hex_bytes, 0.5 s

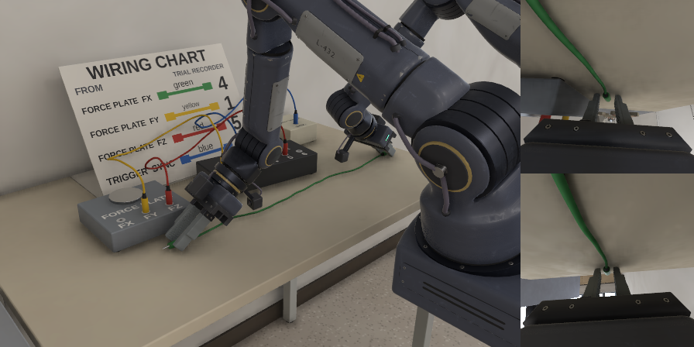R 315 473 1221, 57 64 51, -67 0 74, 22. L -151 473 792, -66 64 -39, 52 0 -86, 26. Base. Camera 488, 0 40 92, 100 1 0

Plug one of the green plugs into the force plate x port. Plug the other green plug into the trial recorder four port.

7E87FE7EA800800800FF57F57F97F6800800800FEF800800800
